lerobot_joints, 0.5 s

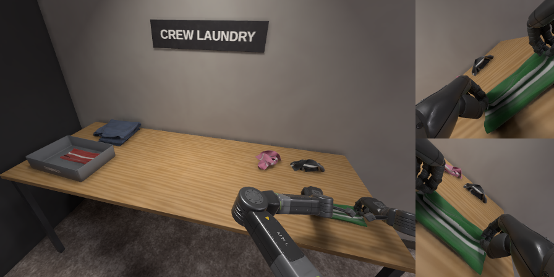R joints 100 33 -95 106 -149 67 -100, 619 -63 31, 32 4 -95, 94 14 33, 0, tips 16 46 121, 19 59 126, 4 57 126, -13 50 122, -28 52 109. L joints 108 42 -106 109 33 -57 83, 621 130 31, 32 -4 -95, -94 12 -33, 0, tips 16 -52 119, 17 -58 126, 4 -53 124, -13 -50 122, -28 -52 110. Torso joints 156. Base. Camera -111 460 733, 84 21 -50, 25 -97 2
{"right_j1.pos": 99.8, "right_j2.pos": 32.8, "right_j3.pos": -95.0, "right_j4.pos": 106.3, "right_j5.pos": -148.6, "right_j6.pos": 66.7, "right_j7.pos": -99.8, "right_grip.pos": 0, "right_thumb_x.pos": 15.7, "right_thumb_y.pos": 45.8, "right_thumb_z.pos": 121.4, "right_index_x.pos": 18.6, "right_index_y.pos": 59.3, "right_index_z.pos": 126.0, "right_middle_x.pos": 3.5, "right_middle_y.pos": 56.7, "right_middle_z.pos": 125.7, "right_ring_x.pos": -12.7, "right_ring_y.pos": 50.1, "right_ring_z.pos": 121.6, "right_little_x.pos": -28.1, "right_little_y.pos": 52.0, "right_little_z.pos": 109.5, "left_j1.pos": 108.5, "left_j2.pos": 42.2, "left_j3.pos": -106.0, "left_j4.pos": 109.4, "left_j5.pos": 33.2, "left_j6.pos": -57.4, "left_j7.pos": 83.1, "left_grip.pos": 0, "left_thumb_x.pos": 15.6, "left_thumb_y.pos": -51.8, "left_thumb_z.pos": 119.1, "left_index_x.pos": 16.6, "left_index_y.pos": -58.1, "left_index_z.pos": 125.6, "left_middle_x.pos": 4.5, "left_middle_y.pos": -52.6, "left_middle_z.pos": 123.8, "left_ring_x.pos": -12.7, "left_ring_y.pos": -50.4, "left_ring_z.pos": 122.0, "left_little_x.pos": -27.9, "left_little_y.pos": -51.7, "left_little_z.pos": 109.6, "t1.pos": 156.0, "forward.pos": 0.0, "left.pos": 0.0, "turn_left.pos": 0.0}

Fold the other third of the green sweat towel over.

{"right_j1.pos": 103.8, "right_j2.pos": 31.0, "right_j3.pos": -94.7, "right_j4.pos": 102.0, "right_j5.pos": -133.3, "right_j6.pos": 67.5, "right_j7.pos": -106.6, "right_grip.pos": 16, "right_thumb_x.pos": 15.1, "right_thumb_y.pos": 28.0, "right_thumb_z.pos": 125.2, "right_index_x.pos": 21.6, "right_index_y.pos": 61.9, "right_index_z.pos": 125.4, "right_middle_x.pos": 4.1, "right_middle_y.pos": 63.3, "right_middle_z.pos": 125.0, "right_ring_x.pos": -12.7, "right_ring_y.pos": 62.2, "right_ring_z.pos": 121.5, "right_little_x.pos": -27.0, "right_little_y.pos": 62.8, "right_little_z.pos": 109.4, "left_j1.pos": 113.3, "left_j2.pos": 39.9, "left_j3.pos": -107.3, "left_j4.pos": 105.3, "left_j5.pos": 50.2, "left_j6.pos": -57.3, "left_j7.pos": 74.3, "left_grip.pos": 15, "left_thumb_x.pos": 14.8, "left_thumb_y.pos": -29.8, "left_thumb_z.pos": 124.7, "left_index_x.pos": 20.5, "left_index_y.pos": -62.1, "left_index_z.pos": 125.4, "left_middle_x.pos": 4.4, "left_middle_y.pos": -62.4, "left_middle_z.pos": 125.9, "left_ring_x.pos": -12.6, "left_ring_y.pos": -63.0, "left_ring_z.pos": 121.8, "left_little_x.pos": -27.9, "left_little_y.pos": -64.7, "left_little_z.pos": 109.6, "t1.pos": 155.4, "forward.pos": 0.0, "left.pos": -0.1, "turn_left.pos": 0.0}
